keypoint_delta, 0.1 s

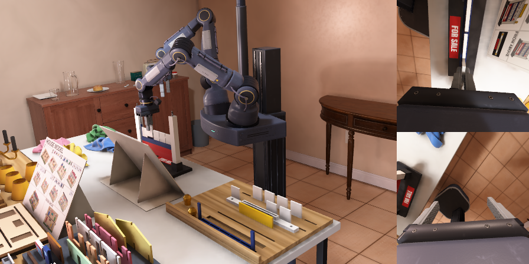R -219 440 2260, 0 100 0, 19 0 98, 110. L -282 545 1906, 0 100 0, -74 0 -67, 5. Base. Camera 737, -2 29 96, 100 7 0

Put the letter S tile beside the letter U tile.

R500500500500500500500500500 L501500499504500504497500497 B500500500
